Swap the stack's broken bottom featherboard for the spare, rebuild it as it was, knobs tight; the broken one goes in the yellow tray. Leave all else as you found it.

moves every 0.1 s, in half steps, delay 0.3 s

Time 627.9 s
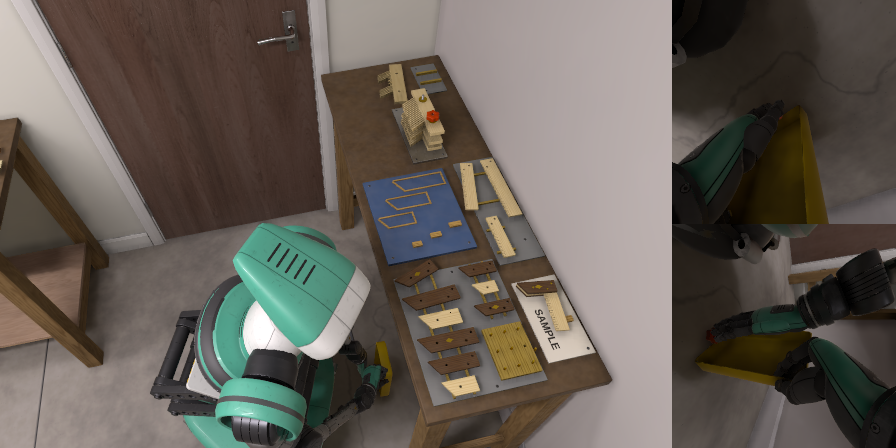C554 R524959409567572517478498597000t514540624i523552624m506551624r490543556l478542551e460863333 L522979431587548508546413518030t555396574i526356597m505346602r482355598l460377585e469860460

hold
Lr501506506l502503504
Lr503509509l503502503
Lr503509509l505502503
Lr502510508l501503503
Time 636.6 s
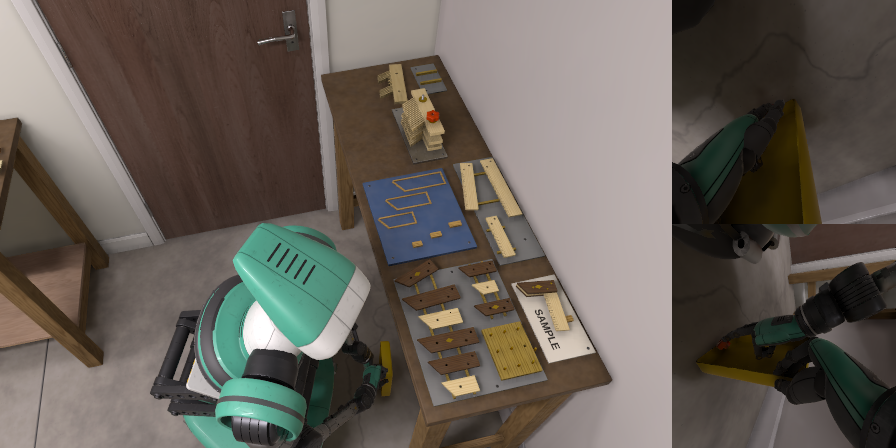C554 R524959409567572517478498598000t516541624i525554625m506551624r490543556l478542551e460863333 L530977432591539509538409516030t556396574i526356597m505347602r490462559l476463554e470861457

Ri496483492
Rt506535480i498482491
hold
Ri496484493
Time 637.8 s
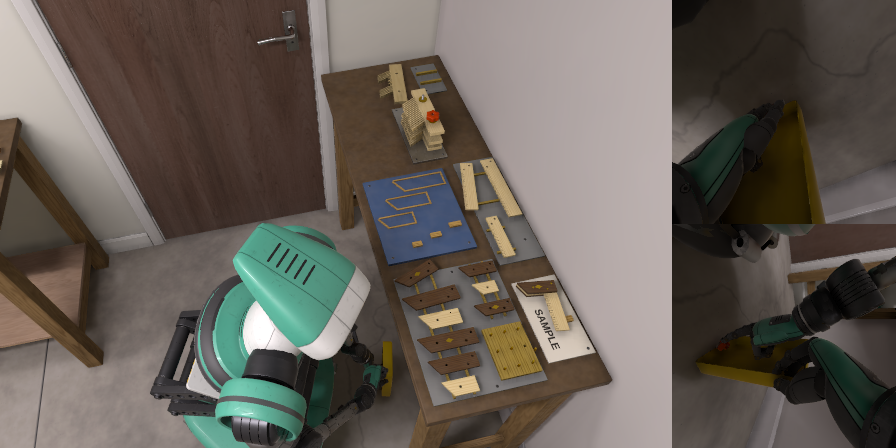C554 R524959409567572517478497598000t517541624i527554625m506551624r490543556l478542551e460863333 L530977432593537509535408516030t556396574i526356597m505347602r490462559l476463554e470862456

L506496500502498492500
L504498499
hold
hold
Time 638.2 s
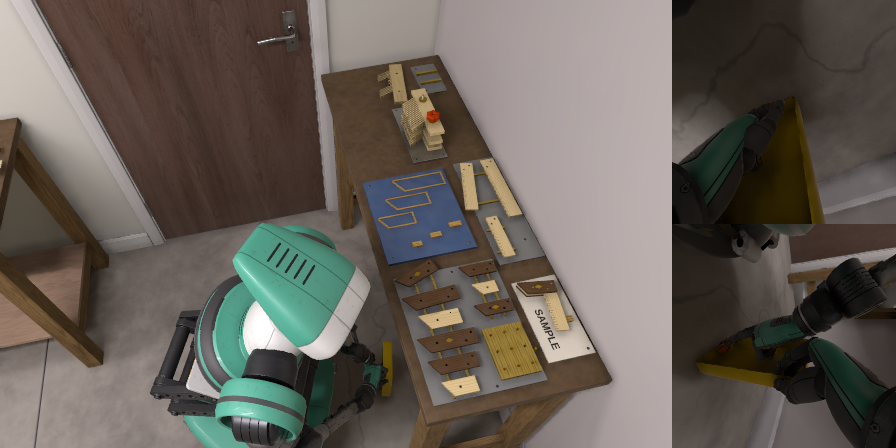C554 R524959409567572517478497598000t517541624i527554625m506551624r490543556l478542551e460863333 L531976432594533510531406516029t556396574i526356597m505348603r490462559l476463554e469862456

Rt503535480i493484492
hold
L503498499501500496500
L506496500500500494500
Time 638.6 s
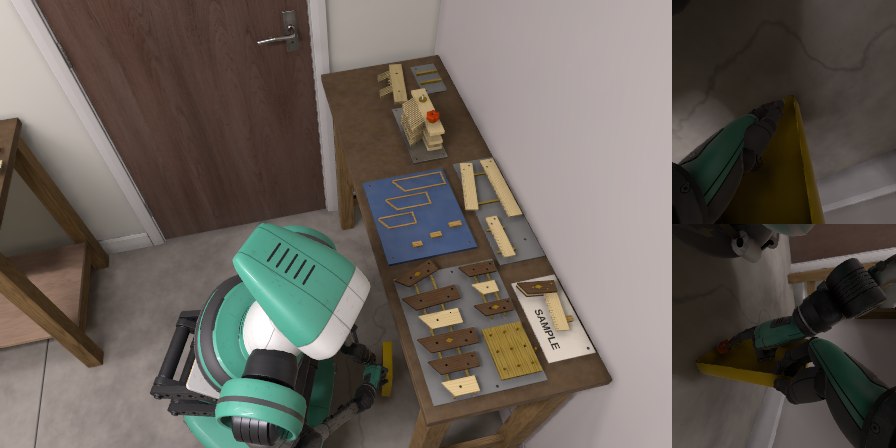C554 R524959409567572517478497598000t517541624i527554625m506551624r490543556l478542551e460863333 L532975432594532510530406516029t556396574i526356597m504349605r490462559l476463554e469862455

L508496500500500492500
L509496499500500492500
L509498499502500494500
Ri493483492m498482489 L509500499502500494500
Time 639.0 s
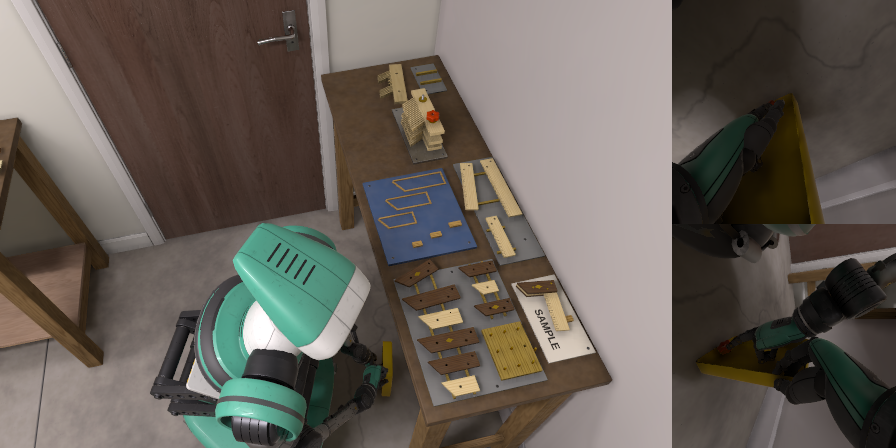C554 R524959409567572517478497598000t517541624i526554625m506551624r490543556l478542551e460863333 L533975432595530510528405516029t556396574i526356597m505349604r490462559l476463554e469862455

L507500498502500494500
Ri495482491 L506500500500500494500
Rt504534481i499480490 L508500500500500494500
L506498502
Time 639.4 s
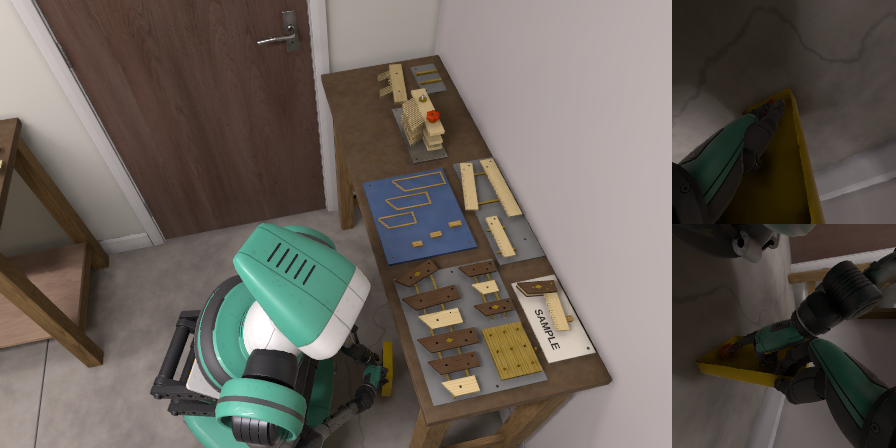C554 R524959409567572517478498598000t516541624i522555625m506551624r490543556l478542551e460863333 L535974431596526510524404515029t556396574i526356597m504349604r490462559l476463554e470862453

L502494501
L499492502
Rt502535481i497482491 L497492501
hold
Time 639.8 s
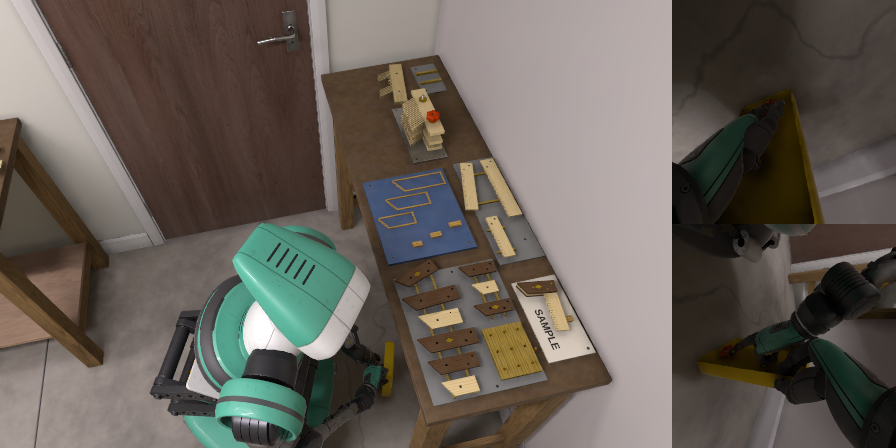C554 R524959409567572517478498598000t517541624i523554625m506551624r490543556l478542551e460863333 L535974431597524509522404515029t556396574i526356597m504348603r490462559l476463554e470862453

hold
Rt503534481i500479490
hold
hold
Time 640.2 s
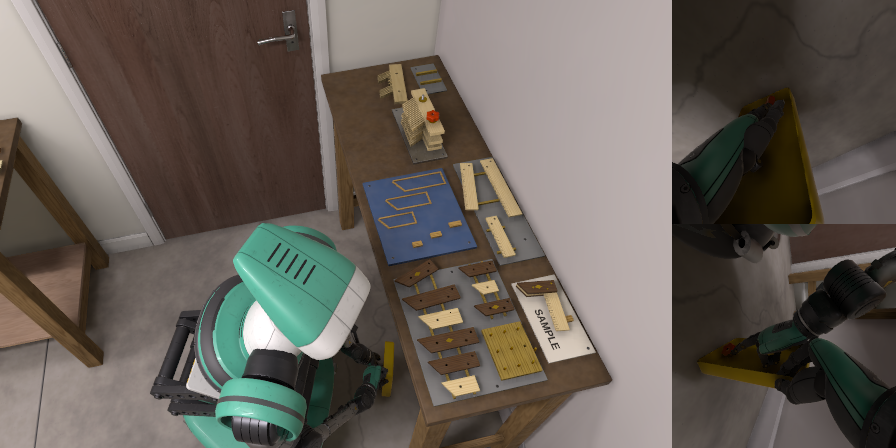C554 R524959409567572517478498598000t515541624i518554625m506551624r490543556l478542551e460863333 L535973432597523510521403515029t556396574i526356597m505348603r490462559l476463554e470862454

Rt502534481i497482491
L498502499
Ri496484492
Ri493488495
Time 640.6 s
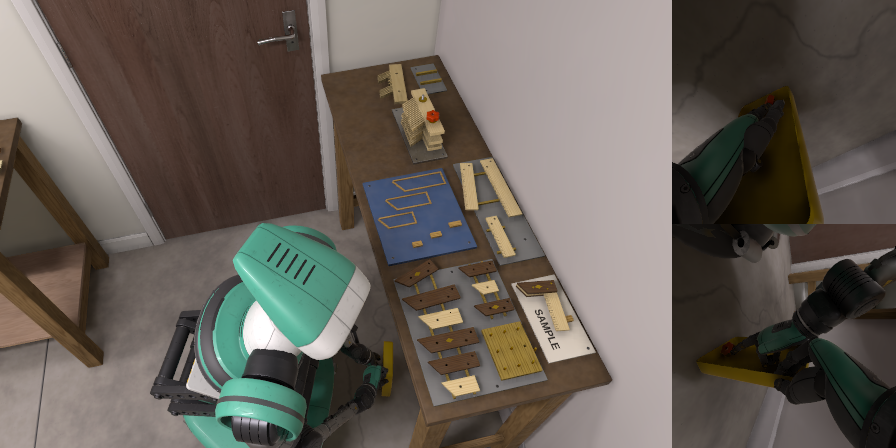C554 R524959409567572517478498598000t516541624i523554625m506551624r490543556l478542551e460863333 L535973432597523510521403515029t556396574i526356597m505348603r490462559l476463554e470862454

Rt502536480i492490495m498483489 Lr500500499
R497506495
Ri495485493 L496500501501500503500
Ri496483492 L481492500500500508500
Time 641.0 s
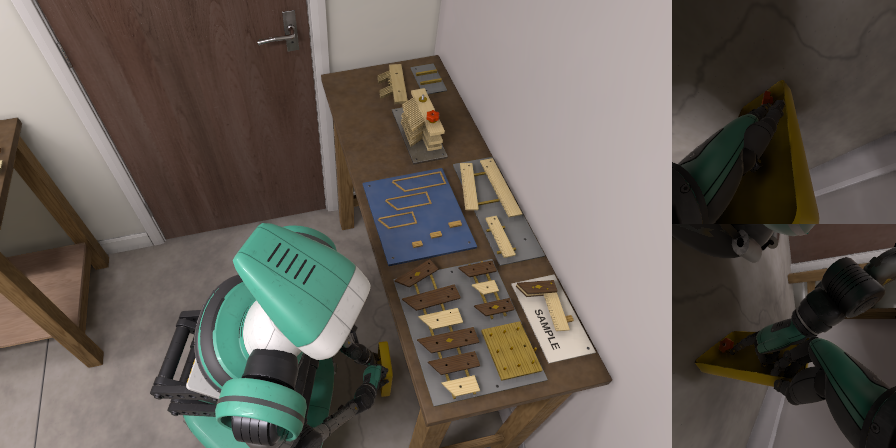C554 R524959409567572517478497598000t516540624i527553625m506551624r490543556l478542551e460863333 L535973431597523510521403515029t556396574i526356597m505348603r490462559l476463554e469862454

L463488503499500518500
Ri494486494 L451490504498500527500r500500501
L445494508497500529500
L446494519501500525500
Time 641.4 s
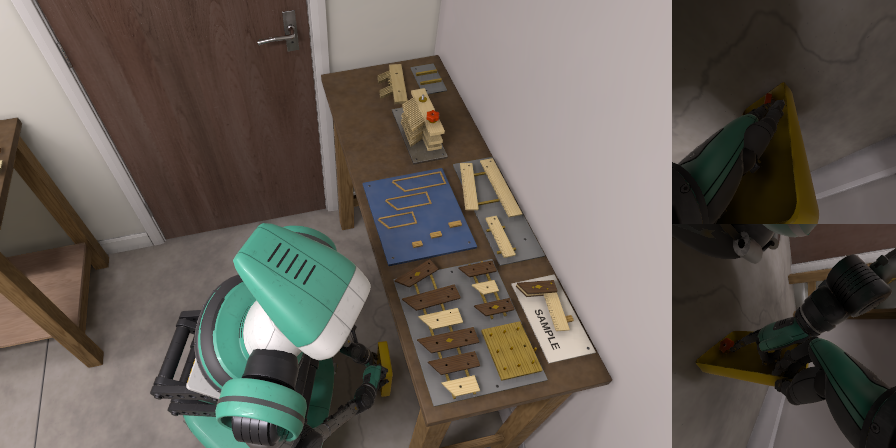C554 R524959409567572517478498598000t515540624i526553625m506551625r490543556l478542551e460863333 L532972432596527510525404515029t556396574i526356597m505348603r490462558l476463554e468862456

L453492530502500520500
Rt504535481i494485493 L464490541505496512500
L476488549506494506500
L485486554508492502500
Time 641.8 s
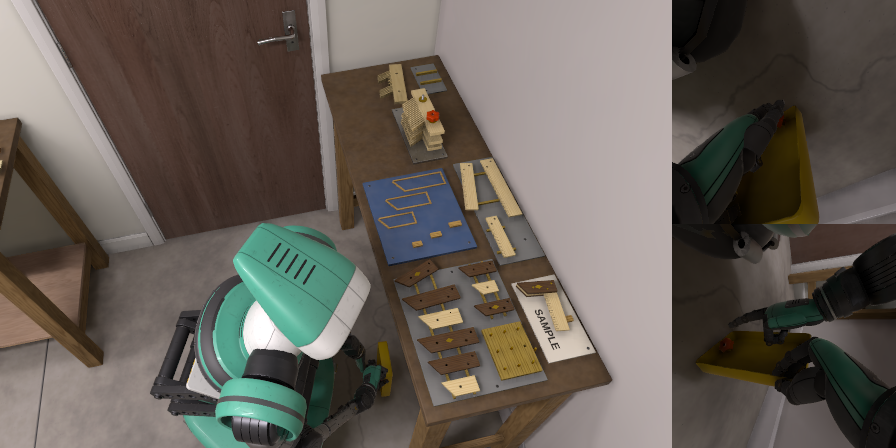C554 R524959409567572517478498597000t515540624i526553625m506551625r490543556l478542551e460863333 L521971434589545509543411515029t556396574i526356597m505348603r490462559l476463554e465858467

L495484557506492500500
L499486556506492500500
L501486557506492500500
Ri495484492 L504484556507492498500
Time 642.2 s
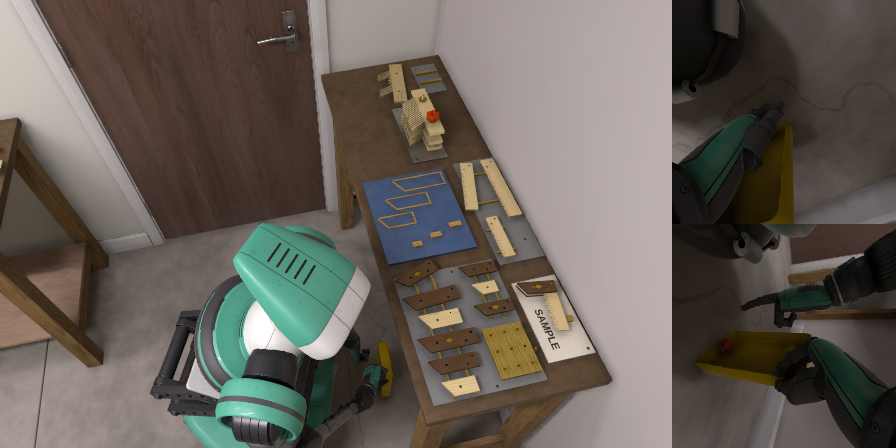C554 R524959409567572517478498597000t515540624i525553625m506551625r490543556l478542551e460863333 L516969445586548515546412514029t556396574i526356597m505348603r490462559l476463554e463854475

L503484557507492498500
L503484557507492498500
Rt504536480i492488494 L506484556508494496500
L506484554508494496500
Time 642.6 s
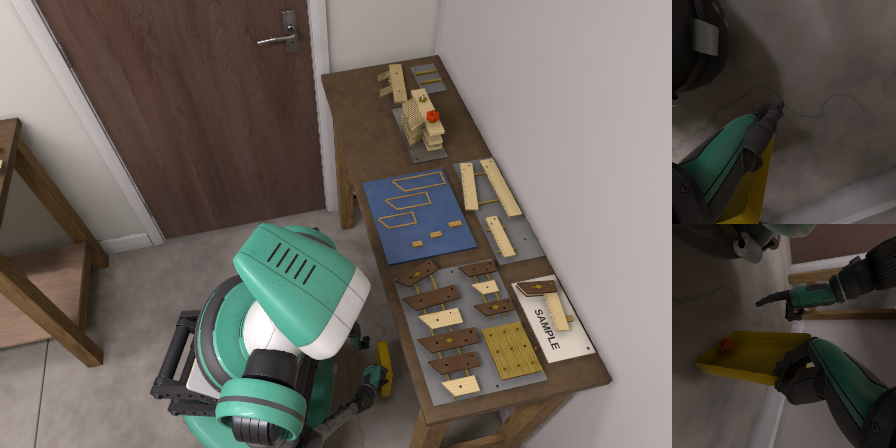C554 R524959409567572517478498597000t515540624i528552625m506551624r490543556l478542551e460863333 L517965457586547522545412512029t556396574i526356597m505348603r490462559l476463554e463850481

L508484555508494496500
Rt506536480i495485492 L510484555509494497500
L510484555509494499500
L512484556507494498500
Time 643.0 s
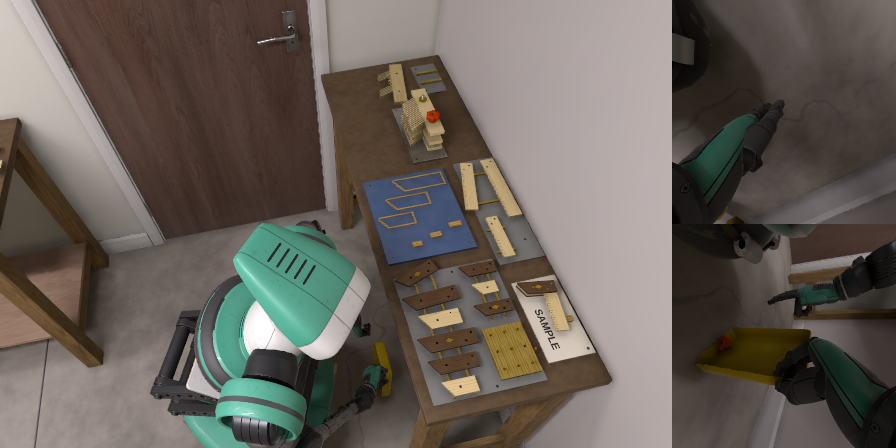C554 R524959409567572517478498597000t514540624i524552625m506552625r490543556l478542551e460863333 L518962470585544529543410510029t556396574i526356597m505348603r490462559l476463554e462846485

L515484555508494496500
L514486550508494496500
L512486543507494498500
L508492528
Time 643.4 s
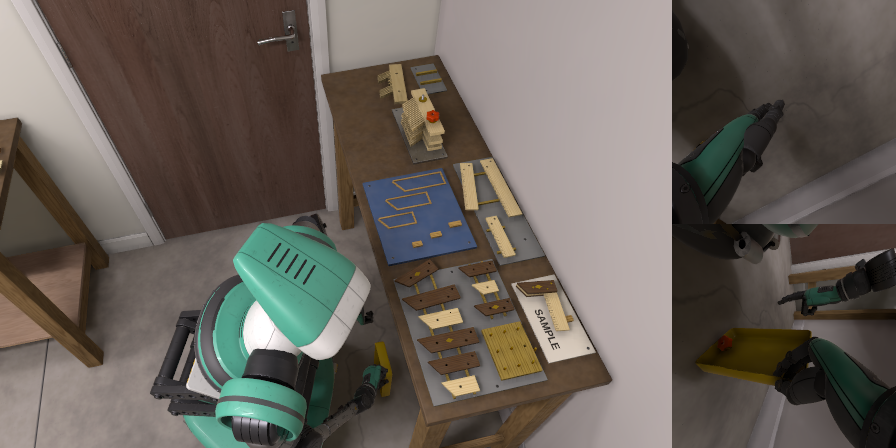C554 R524959409567572517478498597000t514540624i524552624m506551625r490543556l478542551e460863333 L520958482585540535540409506029t556396574i526356597m505348603r490462559l476463554e463843489

L503496509
hold
hold
Re507500498
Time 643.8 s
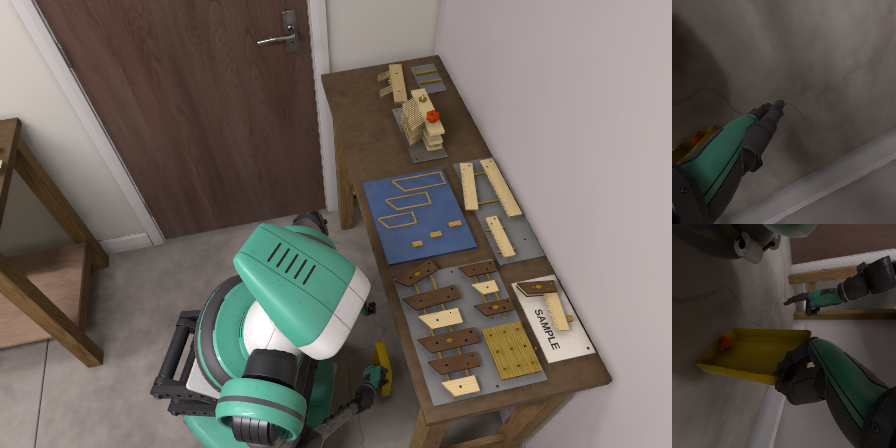C554 R524959409567572517478498597000t514540624i524552624m506551625r490543556l478542551e460863333 L522956489584538539539408504029t556396574i526356597m505348603r490462559l476463554e464840491

Re513498493
Re517496493
R499504497500502500500e517496493
Re516496495
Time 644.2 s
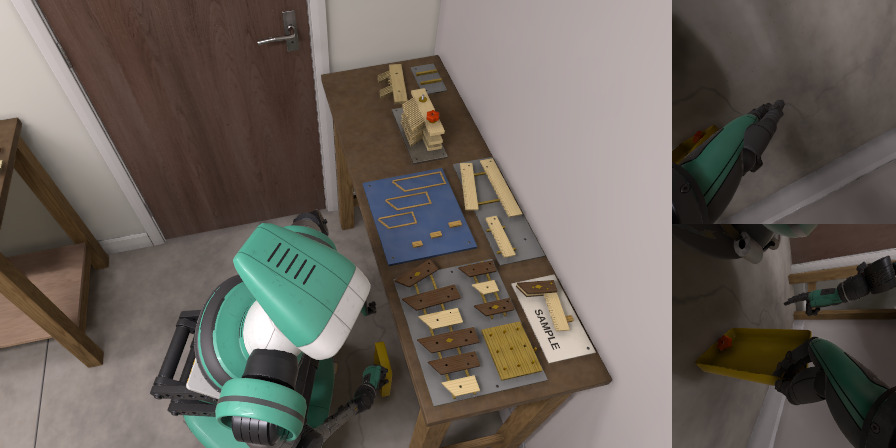C554 R524959409567572517478498597000t514540624i524552624m506551625r490543556l478542551e461863333 L522956489584537539539408504029t556396574i526356597m505348603r490462559l476463554e464840491

hold
Re516496495
hold
Re516496495
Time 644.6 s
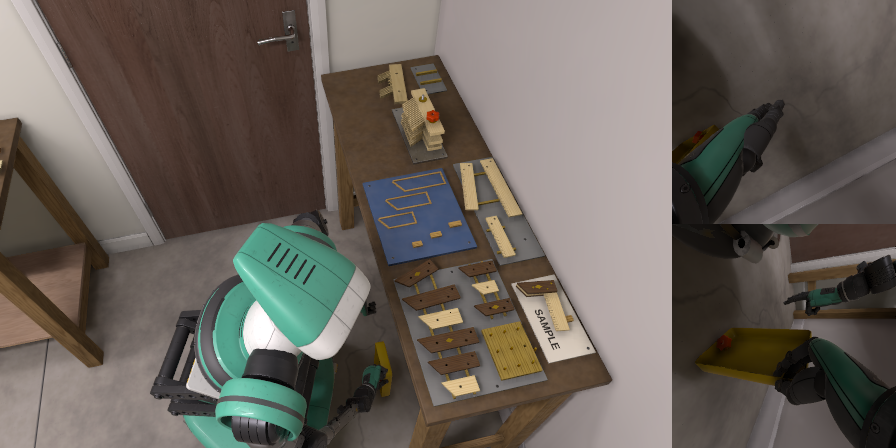C554 R524959409567572516478498598000t514540624i524552624m506551625r490543556l478542551e464862331 L522956489584537539539408504029t556396574i526356597m505348603r490462559l476463554e464840491

L500500500
Re518494497
hold
Re519494500
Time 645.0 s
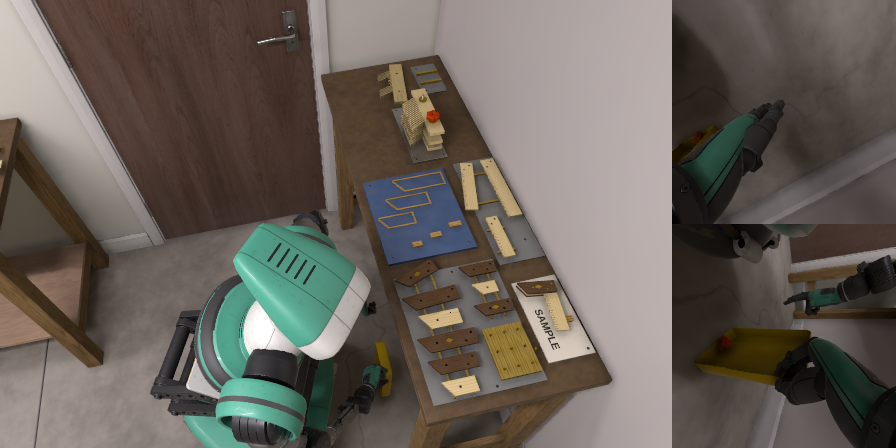C554 R524959409567572517478498598000t514540624i524552624m506551624r490543556l478542551e466861330 L522956489584537539539408504029t556396574i526356597m505348603r490462559l476463554e464840491

R499504496e521492498
R499504496500502500500e521492498
R499504496e519492500
Re520492502
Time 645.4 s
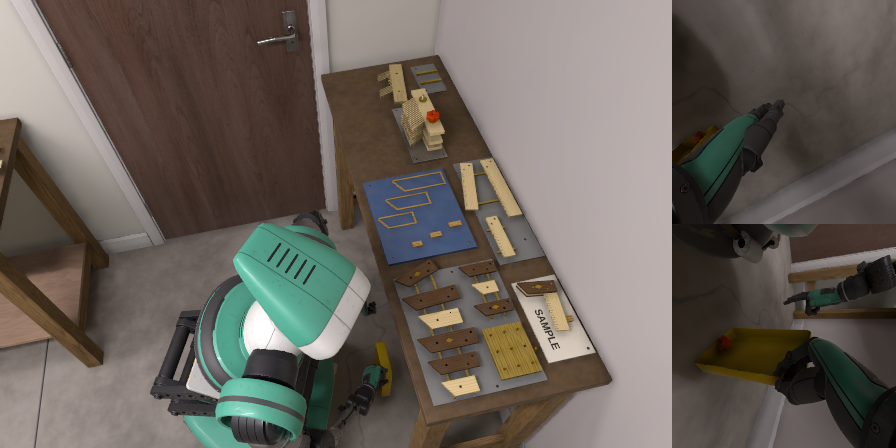C554 R524959409567572517478498597000t514540624i524552624m506551624r490543556l478542551e469860329 L522956489584537539539408504029t556396574i526356597m505348603r490462559l476463554e464840491

R499506496499500502500e524490503
R497506495t507536480m498481488e526488504
Re528488504
R497506495e529486509
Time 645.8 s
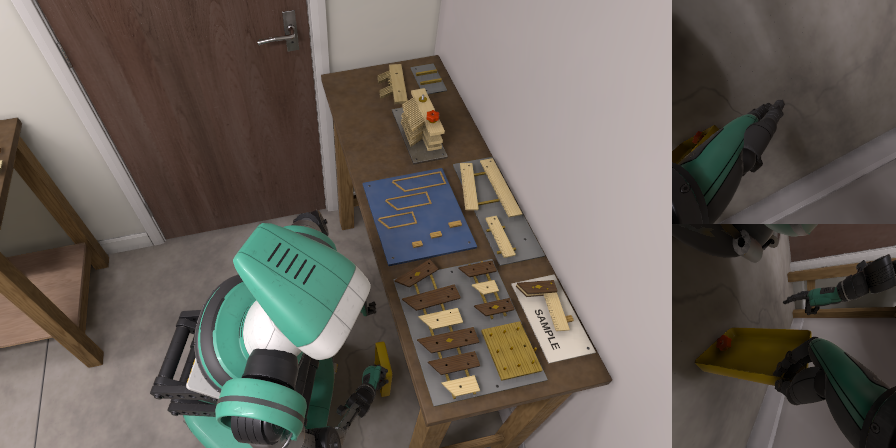C554 R524959409568572517478498598000t514540624i524552624m506551624r490543556l478542551e473859329 L522956489584537539539408504029t556396574i526356597m505348603r490462559l476463554e464840491

R497508495e529484513
R498508493499502504500e526486512 L501496504
R500504494498506506500e511494504 L499482516503496499500
R501500498500512508500 L499468531505494497500
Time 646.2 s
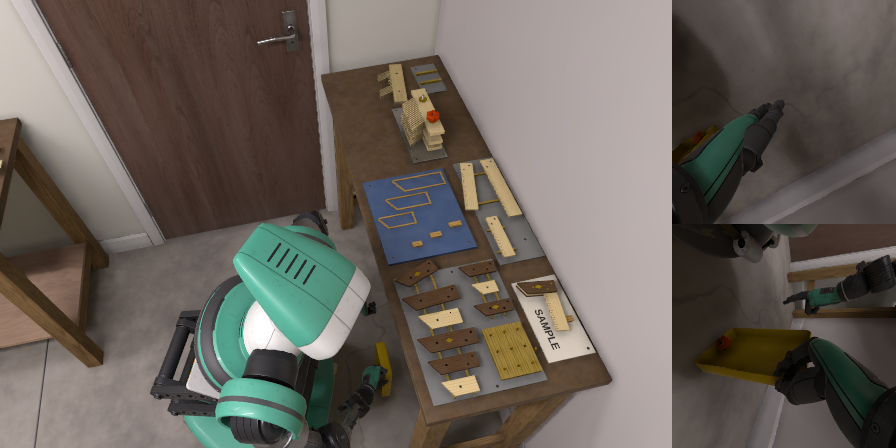C554 R524959409568572517478497597000t514540624i524552624m506551624r490543556l478542551e479856329 L522956489584537539539408504029t556396574i526356597m505348603r490462559l476463554e464840491

R503500499501520511500 L500458542506492495500
R504500499502524513500 L498454546506490494500
R505500497504528516500 L500450548508490494500
R503500497505532518500 L498452547508490494500
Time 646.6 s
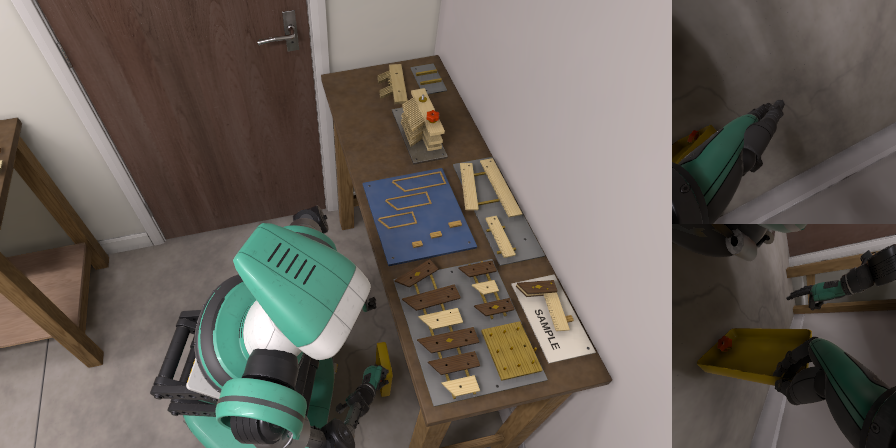C554 R525958409566574514484496599000t515540624i524552624m506551624r490543556l478542551e482855330 L522951494583535542538407503029t556396574i526356597m505348603r490462559l476463554e464838493

R501500498506534521500 L500452548508490494500
R498500499506534521500 L500452548508490494500
R496500499508534521500 L500450548508490494500
R494498498510534522500 L500452548506490494500
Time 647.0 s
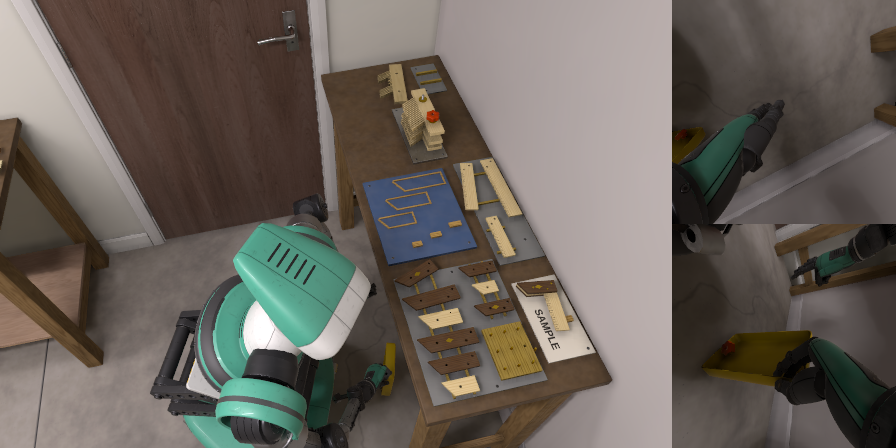C554 R525958409559581503505492600000t515540624i524552624m506551624r490543556l478542551e478857329 L522941504581530550534406501029t556396574i526356597m505348603r490462559l476463554e464829499

R492498498510534522500 L499456544506492495500
R492496500510532522500 L498464535506492495500
R491494501512532521500 L500480519
R493492502514532521500
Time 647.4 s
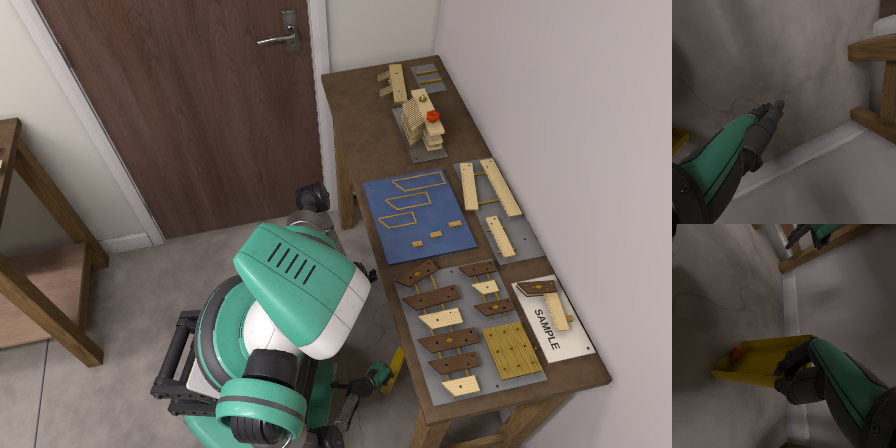C554 R524958408546589496530489595000t516540624i524553625m506550624r490543556l478542551e475858329 L521930514579524557530405499029t556396574i526356597m505348603r490462559l476463554e466820504

R496490501515532519500
R495488503515530519500
R495486503516530517500
R495484503517530518500
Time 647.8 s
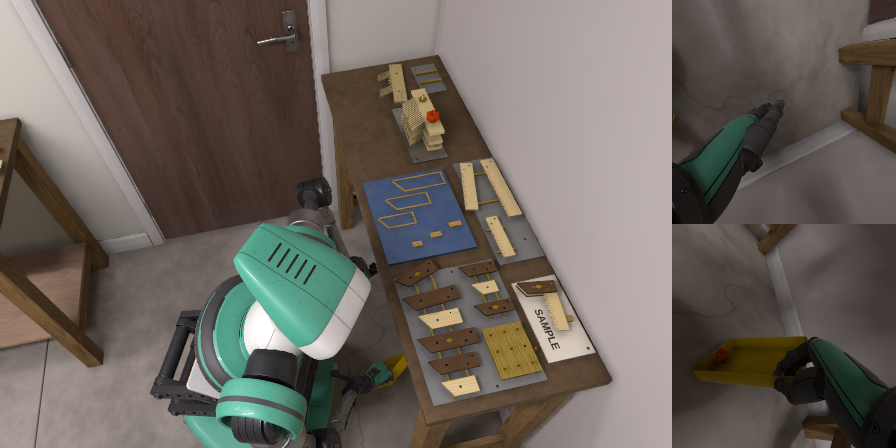C554 R522957408530595495553488584000t516540624i524553625m506551625r490543556l478542551e474859328 L521927518578522559528404498029t556396574i526356597m505348603r490462559l476463554e468816506

R497482501517530518500
R499482502520530517500
R501478503521530515500i495482491
R502476501521528515500
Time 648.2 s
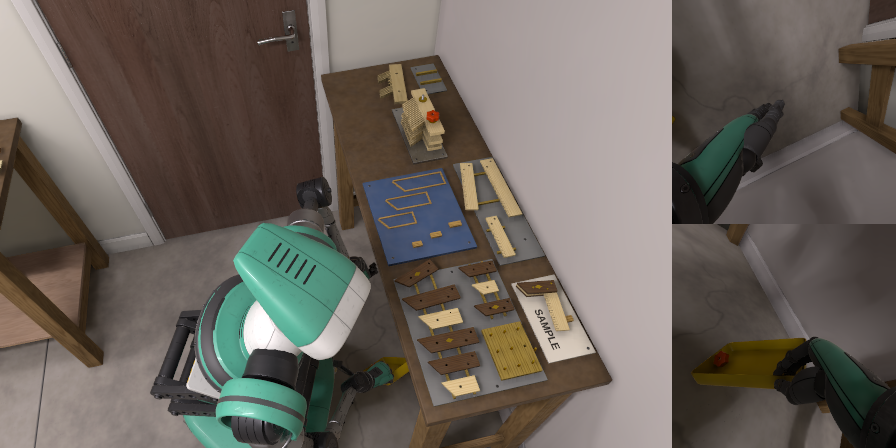C554 R520955409516599501572487568000t516541624i524553625m506551625r490543556l478542551e472860326 L521927518578522559528404498029t556396574i526356597m505348603r490462559l476463554e468816505

R504474499523528513500
R509472497524528511500
R514468496524528511500
R516464495526528510500e491500476
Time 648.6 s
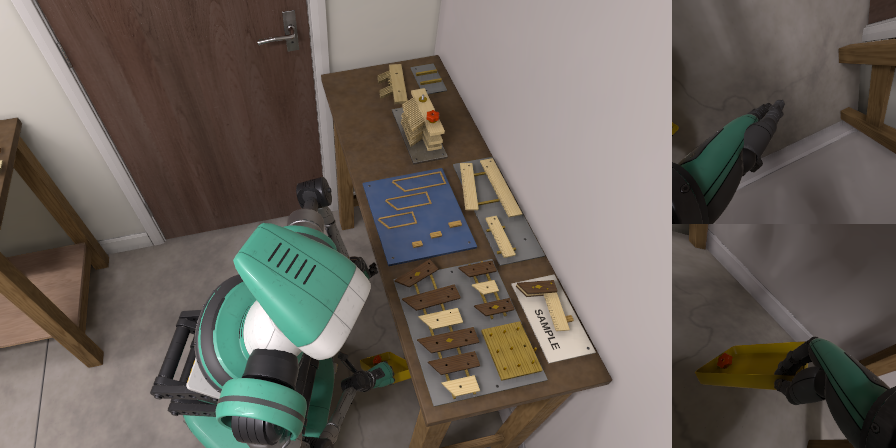C554 R520950410506599513586488549000t516541624i522554625m506551625r490543556l478542551e469860323 L521927518578522559528404498029t556396574i526356597m505348603r490462559l476463554e468816505

R520460489529526509500
R523458488527526508500
R526456485527524506500t504535481i497479490
R526456483526522504500
